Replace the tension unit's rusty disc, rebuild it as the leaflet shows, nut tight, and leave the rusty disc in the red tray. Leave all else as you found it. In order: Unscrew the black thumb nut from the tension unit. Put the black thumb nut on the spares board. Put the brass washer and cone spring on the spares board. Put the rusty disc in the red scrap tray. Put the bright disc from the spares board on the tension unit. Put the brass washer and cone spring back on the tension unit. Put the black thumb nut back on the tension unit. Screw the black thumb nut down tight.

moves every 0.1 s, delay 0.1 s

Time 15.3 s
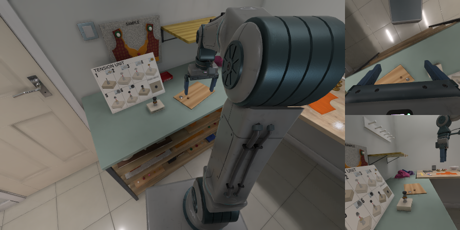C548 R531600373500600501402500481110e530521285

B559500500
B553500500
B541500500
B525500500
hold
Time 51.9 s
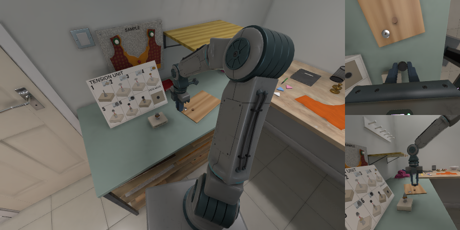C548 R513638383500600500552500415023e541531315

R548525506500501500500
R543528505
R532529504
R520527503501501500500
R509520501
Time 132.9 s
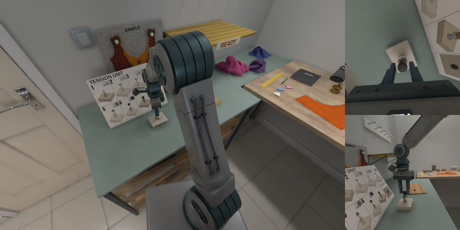C548 R478641379500600500469500595034e504532311

R500499500500441500500
R500499500499442500500
R500499500499442500500
R500500500499446500485
R501500500500466501500
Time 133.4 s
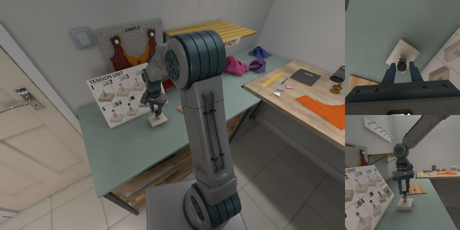C548 R478640379501600500403501525034e510532313

R500500500500492501500
R500501500500522500500
R500502500500544500495
R500502500500556500500
R500503500500559500500
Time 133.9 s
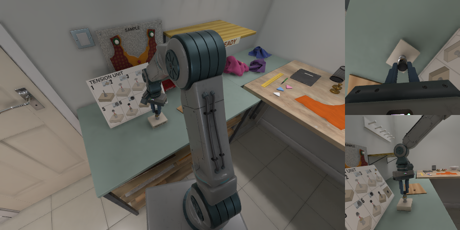C548 R478640379500600500409500542023e510532313

R500503500500559500500
R499504500500559500500
R499504500500559499500
R499504500500559499500
R499504500500559499500
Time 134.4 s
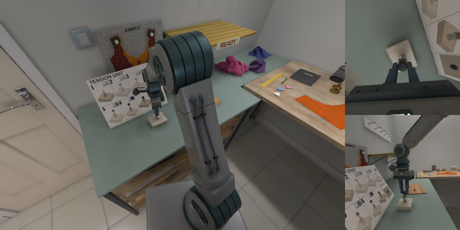C548 R478640379500600500487500599023e504532311

R499504500500559500500
R499504500500559500500
R499504500500555500500
R499504500500537500500
hold
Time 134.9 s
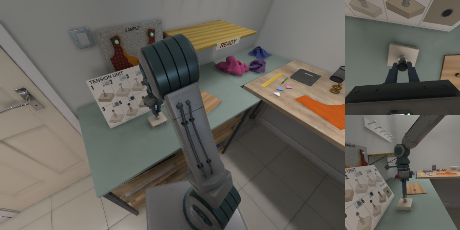C548 R478640379500600500574500567023e498533308

hold
hold
R500500500
hold
hold
hold
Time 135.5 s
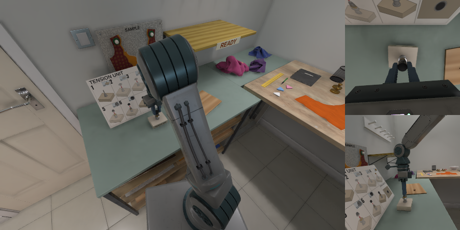C548 R479640379500600500578500562023e497533307

R499501500500498500511
R499502500500493500500
R499503500500475500500
R500501500500456500500
R501499500500444500500
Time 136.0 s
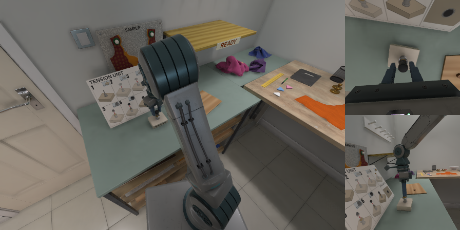C548 R478641379500600500563500578034e498533308

R501499500500442500500
R500500500500442500500
R500500500500442500500
R500499500500441500500
R500499500500441500500
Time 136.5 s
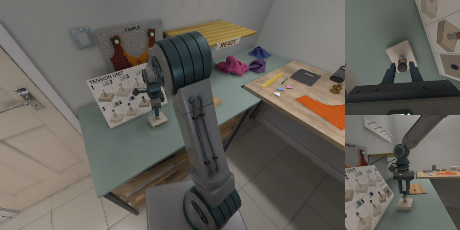C548 R478641379500600500469500595034e504532310

R500499500500442500500
R500499500499442500500
R501500500499442500500
R501500500500446500485
R500500500500466500500
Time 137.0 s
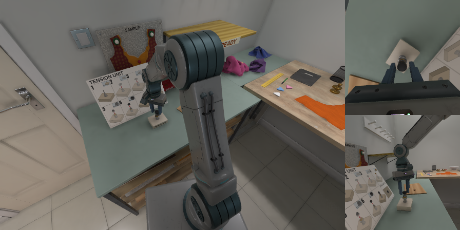C548 R478640379500600500403500525031e509532313

R499499500500491500500
R500500500500522500500
R500501500500545500496
R500501500500557500500
R499502500500558500500
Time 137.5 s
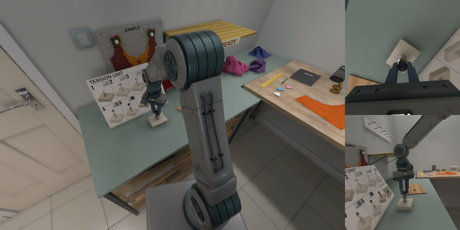C548 R478641379500600500410500543023e509532313

R499502500500558500500
R499503500500558500500
R499503500500559500500
R499503500500556500500
R500500500500493500500
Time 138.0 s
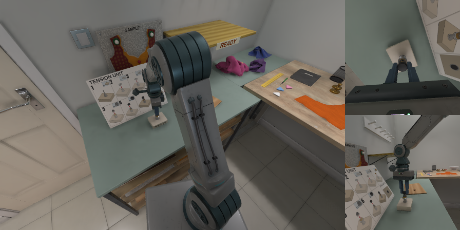C548 R478641379500600500487500599023e503532311

hold
R501500500500477500505
hold
hold
R500501501500502500500
R500502501500504500500
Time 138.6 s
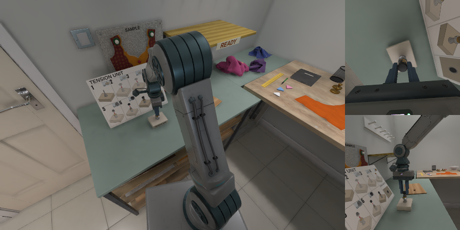C548 R478641379500600500472500596023e504532310

R500502501500507501500
R500503501500509500500
R500503501500507500500
R500503500500504500500
hold
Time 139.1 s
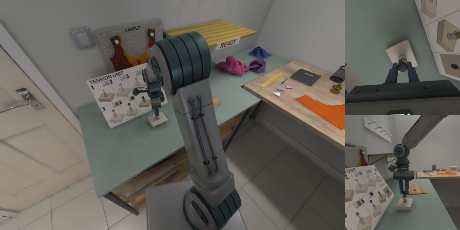C548 R478641379500600500480500598023e503532311

hold
R500500500500500500500
hold
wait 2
R500500501500500500522
hold
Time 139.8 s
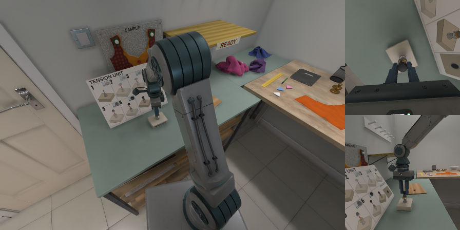C548 R478641379500600500480500598023e503532310

hold
hold
R500497499500500500515
R501490500500501500500
R501479500
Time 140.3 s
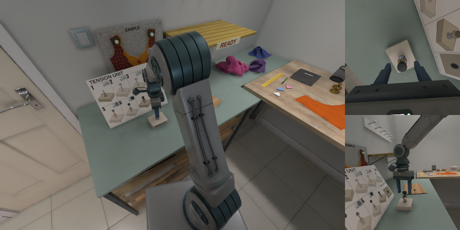C548 R478640379500600500480500598060e503532310

R501469500500501500500
R500465500
R500468500
R500474500
R500482500
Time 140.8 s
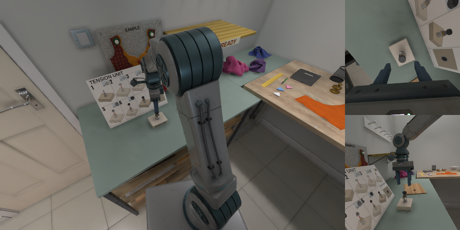C548 R479627379500600500481500598060e507529305

R500489500
R500495500
hold
hold
hold
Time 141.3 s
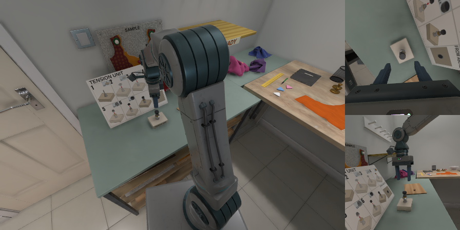C548 R479621379500600500481500598060e508528303

hold
hold
hold
hold
hold
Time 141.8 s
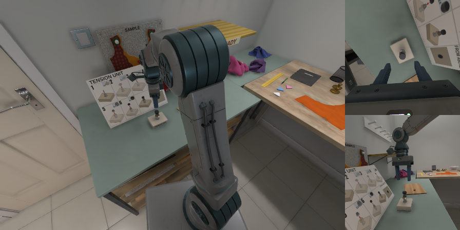C548 R479621379500600500481500598060e508528303

hold
hold
hold
hold
hold
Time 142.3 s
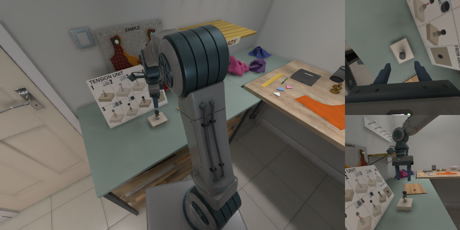C548 R479621379500600500481500598060e508528303

done
